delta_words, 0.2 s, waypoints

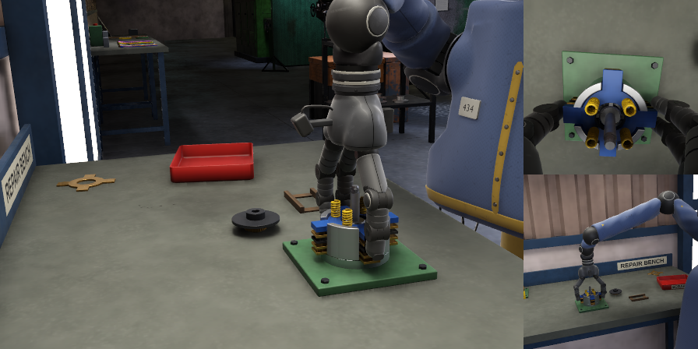R 113 289 777, -1 100 0, -24 0 97, 113, tips 0 -70 177, 15 65 178, -15 66 178. Base. Camera 347, -1 27 96, 100 4 0

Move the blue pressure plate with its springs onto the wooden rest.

R right 0 tipaway 0 close 4t500504501i500498500m500496500 B500500500
